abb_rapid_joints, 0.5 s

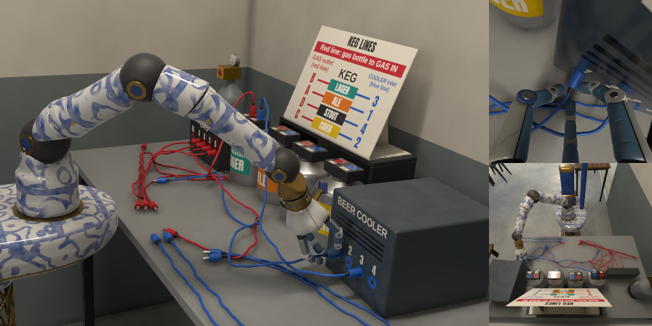R joints 62 51 29 82 -4 29 49, 579 -381 829, 49 -2 -87, -5 -100 -1, 25, tips 0 -19 147, 21 10 147, -17 10 147. Torso joints 466. Base. Camera -203 -1406 1478, 46 83 -33, 88 -46 6
MoveAbsJ [61.8,51.3,29.1,82.0,-4.1,28.6,49.4], vmax, fine, tool0;
g_MoveTo 25.4;
Set_thumb [0.0,-19.5,146.8];
Set_index [20.8,10.5,146.9];
Set_middle [-16.7,9.6,146.5];
Set_torso [466.0];
Set_base [0.0,0.0,0.0];

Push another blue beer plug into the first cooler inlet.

MoveAbsJ [64.9,40.6,34.2,93.7,-5.0,29.3,50.3], vmax, fine, tool0;
g_MoveTo 22.6;
Set_thumb [0.0,-19.7,146.9];
Set_index [16.7,9.4,146.9];
Set_middle [-16.8,9.8,146.6];
Set_torso [465.2];
Set_base [0.1,0.0,0.0];
